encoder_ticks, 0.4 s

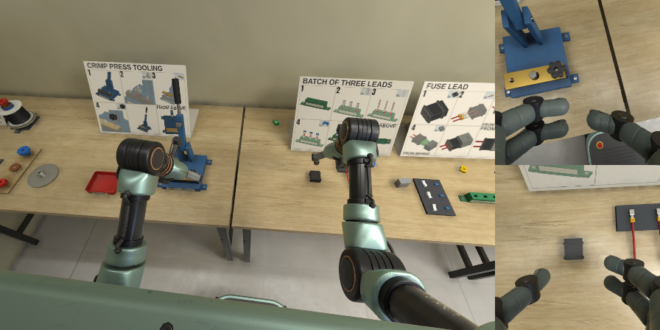R joints 23 -3 86 -2 -92 88, 601 -214 146, 29 1 -96, 4 -100 0, 55, tips 0 -37 146, 12 35 146, -12 35 146. L joints -1 6 124 11 -100 83, 470 234 194, 39 -9 -92, -21 -98 0, 16, tips 0 17 130, 12 -16 131, -12 -16 131. Torso joints 811. Base. Camera 125 9 781, 57 6 -82, 11 -99 0
2312,2012,3024,2020,1000,3047,55,0,-37,146,12,35,146,-12,35,146,2040,2114,3462,2168,913,2992,16,0,17,130,12,-16,131,-12,-16,131,811,0,0,2048

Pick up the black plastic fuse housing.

2314,2012,3031,2020,991,3047,56,0,-37,146,12,36,147,-12,36,147,2045,2115,3466,2169,903,2994,16,0,17,130,12,-16,131,-12,-16,131,767,0,0,2048
